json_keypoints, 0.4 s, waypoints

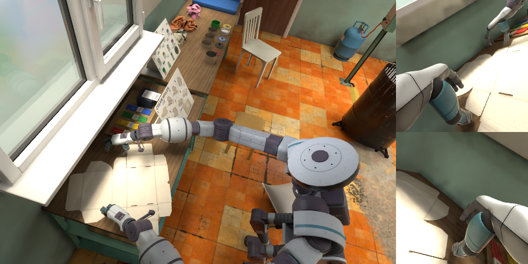R 1118 -125 44, 30 5 -95, 93 20 31, 68, tips 22 14 153, 30 102 155, 6 103 154. L 950 245 46, 29 -11 -95, -91 28 -31, 68, tips 21 -14 153, 30 -102 155, 6 -102 154. Base. Camera 610 645 1328, 4 -64 -77, -97 -23 13
{"right": {"points": [1081.6, -131.3, 158.4, 1076.9, -134.0, 30.7, 1159.0, -115.9, 57.8], "thumb": [21.7, 13.5, 153.2], "index": [29.7, 102.1, 154.9], "middle": [6.0, 102.6, 154.5]}, "left": {"points": [914.7, 258.0, 160.5, 909.6, 257.5, 32.8, 989.7, 232.5, 60.1], "thumb": [21.4, -13.7, 153.2], "index": [29.7, -102.5, 154.9], "middle": [5.9, -102.4, 154.5]}, "base": [0.0, 0.0, 0.000]}

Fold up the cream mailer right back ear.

{"right": {"points": [1077.4, -130.4, 144.7, 1072.7, -133.0, 16.9, 1155.2, -115.3, 44.2], "thumb": [21.7, 13.2, 153.2], "index": [29.7, 102.2, 154.9], "middle": [5.9, 102.1, 154.4]}, "left": {"points": [913.7, 254.9, 146.0, 908.5, 254.4, 18.1, 988.9, 228.9, 45.8], "thumb": [21.7, -13.3, 153.2], "index": [29.7, -102.8, 154.9], "middle": [6.0, -102.7, 154.5]}, "base": [0.0, -0.1, 0.000]}
